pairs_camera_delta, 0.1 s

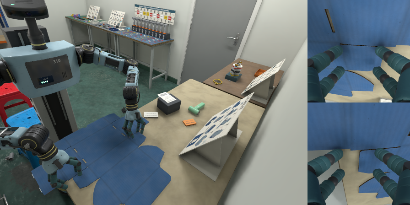R -334 301 630, 29 83 47, 62 -54 56, 45, tips 18 -30 131, 19 31 131, -19 31 131, -19 -31 131. L -101 163 850, 7 96 25, 69 -23 68, 46, tips 19 31 131, 19 -31 131, -19 -31 131, -19 31 131. Base. Camera 1460, 7 -81 -58

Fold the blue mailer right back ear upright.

R: position x=-1 y=-2 z=+1 rotation rx=+0.0 ry=+0.3 rz=-0.1 grip=+2 thumb thumb_x=+0 thumb_y=-1 thumb_z=+0 index index_x=+0 index_y=+1 index_z=+0 middle middle_x=+0 middle_y=+1 middle_z=+0 ring ring_x=+0 ring_y=-1 ring_z=+0 | L: position x=-2 y=-1 z=+2 rotation rx=-0.2 ry=-0.3 rz=+0.1 grip=+4 thumb thumb_x=+1 thumb_y=+4 thumb_z=+0 index index_x=+0 index_y=-1 index_z=+0 middle middle_x=+0 middle_y=-1 middle_z=+0 ring ring_x=+0 ring_y=+0 ring_z=+0 | base forward=-30 left=+1 turn_left=+0.0
